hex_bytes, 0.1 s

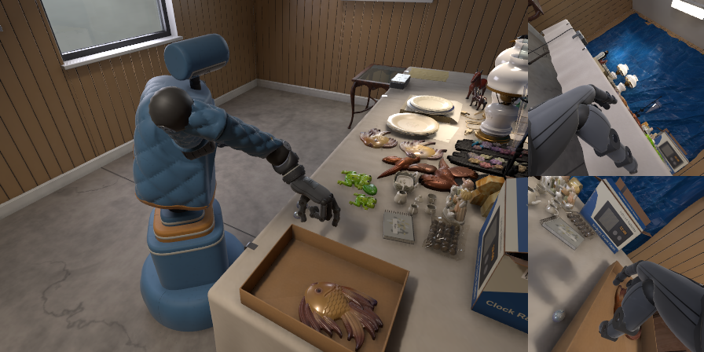R 133 593 641, 5 97 -23, 87 -15 -47, 47, tips 17 3 122, 28 90 124, 6 44 75, -13 40 67. L -79 754 1437, 52 -17 -84, -84 9 -54, 96, tips 17 13 122, 29 -106 123, 6 -107 125, -18 -107 121. Camera 1455, -2 56 83, 100 3 0

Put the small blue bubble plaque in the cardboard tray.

8C07C987E8547C976CAA68018387C07FB7BD7B4800800800800800800800800800800800800000800800800800800800800800800800800800
